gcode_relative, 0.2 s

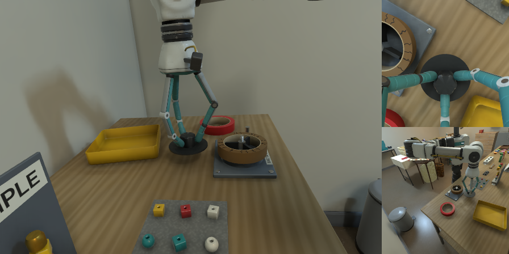R 536 -40 61, -1 0 -100, 77 64 -1, 30, tips 0 -22 199, 19 11 199, -18 10 199. Base. Camera 184 258 270, 70 -62 -37, -68 -73 -8

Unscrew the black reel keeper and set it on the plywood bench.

G91 G1 X0.5 Y0.6 Z-18.5 A0.2 B0.1 C-0.6 S14.8
M100 (middle) 0.1 1.1 -0.4
